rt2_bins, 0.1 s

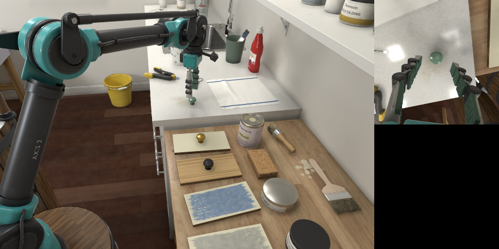R 216 705 71, 0 0 -100, 29 -96 0, 62. Camera 735 -38 599, -46 64 -62, 80 60 1

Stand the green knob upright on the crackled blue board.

0 128 128 121 128 128 128 118
